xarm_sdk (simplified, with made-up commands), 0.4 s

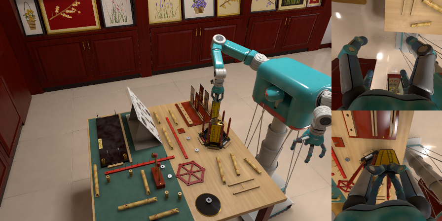R 346 -285 221, 0 0 -100, -66 76 0, 5, tips 0 -8 123, 8 0 122, 0 11 123, -11 0 122. L 315 403 343, -1 -1 -100, 67 -74 0, 106, tips 0 60 123, 59 0 123, 0 -60 124, -60 0 123. Base. Camera 1228 865 1178, -31 -74 -59, -92 40 -2
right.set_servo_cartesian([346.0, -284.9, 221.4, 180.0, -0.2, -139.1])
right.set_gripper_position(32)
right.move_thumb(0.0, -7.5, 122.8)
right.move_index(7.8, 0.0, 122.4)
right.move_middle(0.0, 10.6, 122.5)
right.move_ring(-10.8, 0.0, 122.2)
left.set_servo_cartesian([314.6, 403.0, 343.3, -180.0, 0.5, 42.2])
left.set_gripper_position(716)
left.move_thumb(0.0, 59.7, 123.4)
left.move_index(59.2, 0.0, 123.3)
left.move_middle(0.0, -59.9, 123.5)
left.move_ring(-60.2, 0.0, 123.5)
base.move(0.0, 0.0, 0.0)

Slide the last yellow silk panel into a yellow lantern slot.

right.set_servo_cartesian([361.5, -241.0, 212.7, 179.9, 0.1, -170.7])
right.set_gripper_position(0)
right.move_thumb(0.0, 5.4, 115.1)
right.move_index(-9.4, 0.0, 111.1)
right.move_middle(0.0, -7.8, 111.3)
right.move_ring(6.3, 0.0, 111.9)
left.set_servo_cartesian([314.6, 402.9, 343.3, -180.0, 0.6, 42.2])
left.set_gripper_position(717)
left.move_thumb(0.0, 59.5, 123.7)
left.move_index(59.6, 0.0, 123.2)
left.move_ring(-60.0, 0.0, 123.5)
